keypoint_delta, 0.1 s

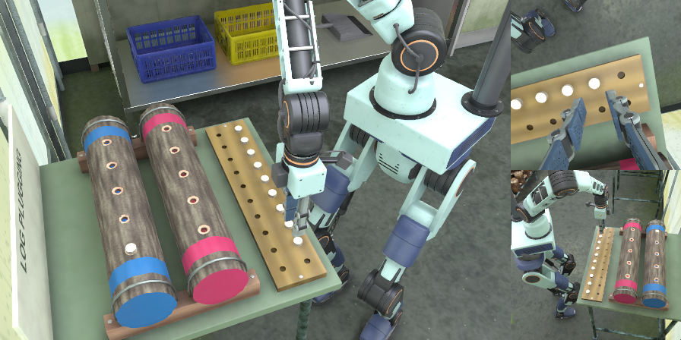R 79 788 637, -1 100 0, 34 0 -94, 32. Base. Camera 887, 0 71 70, 100 0 0

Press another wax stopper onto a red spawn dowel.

R510531504501501499501500499 B500500500
